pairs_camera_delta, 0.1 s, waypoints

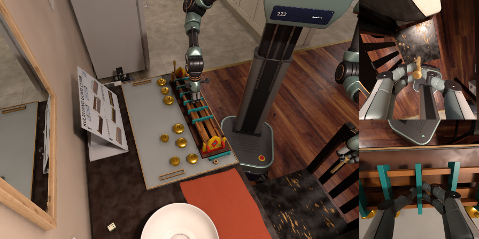R 76 -111 1319, 1 65 76, 32 72 -62, 6, tips 0 -11 146, 12 12 146, -12 12 147. L 656 155 948, 0 63 77, -100 -3 3, 6, tips 0 11 145, 12 -13 146, -12 -12 146. Base. Camera 1800, 0 -63 -77

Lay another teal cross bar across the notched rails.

R: position x=+0 y=-1 z=-1 rotation rx=+0.1 ry=+0.1 rz=+0.1 grip=+11 thumb thumb_x=+0 thumb_y=-7 thumb_z=+0 index index_x=+0 index_y=+6 index_z=+0 middle middle_x=+0 middle_y=+6 middle_z=+0 | L: position x=+0 y=+0 z=+0 rotation rx=-0.2 ry=+0.1 rz=+0.4 grip=-6 thumb thumb_x=+0 thumb_y=-14 thumb_z=-6 index index_x=+0 index_y=+11 index_z=-4 middle middle_x=+0 middle_y=+12 middle_z=-5 | base forward=+0 left=+0 turn_left=+0.0
